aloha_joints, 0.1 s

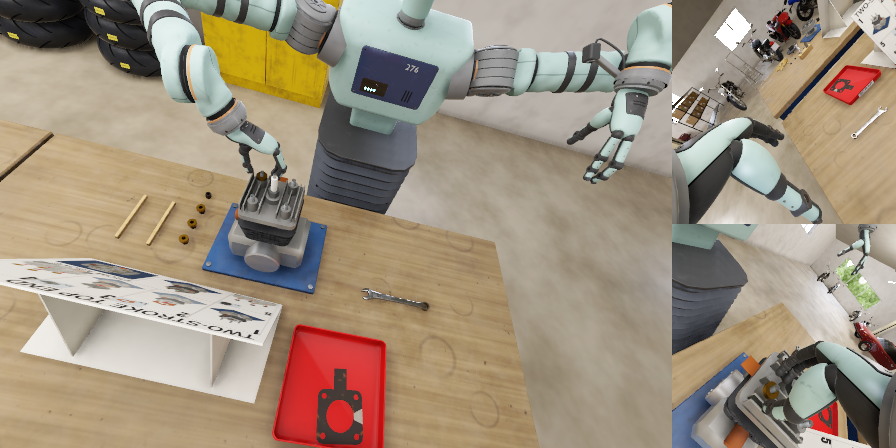R joints 95 86 -83 106 -65 73 97, 453 -233 227, 0 0 -100, -3 100 0, 32, tips 12 17 104, 20 62 105, 5 61 105. L joints 135 112 -88 127 -111 100 -167, 391 329 397, 0 0 -100, -100 0 0, 81, tips 13 10 103, 18 -89 104, 3 -90 105. Torso joints 212. Base. Camera 871 -115 665, -60 8 -79, -14 97 20
[2.356, 1.957, -1.541, 2.218, -1.938, 1.741, -2.908, 1.00, 0.013, 0.010, 0.103, 0.018, -0.089, 0.104, 0.003, -0.090, 0.105, 1.657, 1.506, -1.443, 1.854, -1.136, 1.280, 1.695, 0.39, 0.012, 0.017, 0.104, 0.020, 0.062, 0.105, 0.005, 0.061, 0.105, 0.212, 0.000, 0.000, 0.000]

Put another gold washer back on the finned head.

[2.356, 1.957, -1.542, 2.218, -1.938, 1.741, -2.908, 1.00, 0.013, 0.010, 0.103, 0.018, -0.089, 0.104, 0.003, -0.090, 0.105, 1.687, 1.513, -1.429, 1.843, -1.138, 1.327, 1.696, 0.40, 0.013, 0.017, 0.104, 0.020, 0.062, 0.105, 0.005, 0.062, 0.105, 0.212, 0.000, 0.000, 0.000]
